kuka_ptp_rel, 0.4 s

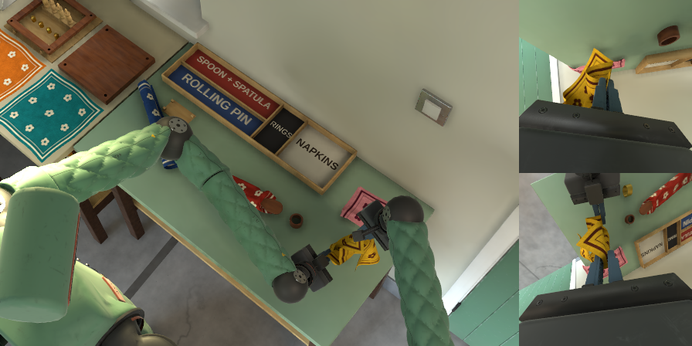R joints 89 70 -93 114 102 -74 52, 682 -358 282, -1 33 -95, 18 93 32, 10. L joints 66 -1 -101 101 11 -98 81, 639 -295 110, 81 -1 -59, 24 92 31, 2. Torso joints 736. Base. Camera 16 -562 1809, 36 30 -88, 64 -77 0

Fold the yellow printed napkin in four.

R: PTP_REL {A1 -1.74, A2 1.56, A3 1.28, A4 -3.13, A5 6.36, A6 3.17, A7 -0.83}
R: GRIP(0.0)
L: PTP_REL {A1 5.04, A2 2.12, A3 -1.10, A4 3.95, A5 5.37, A6 -0.21, A7 -9.11}
L: GRIP(0.0)
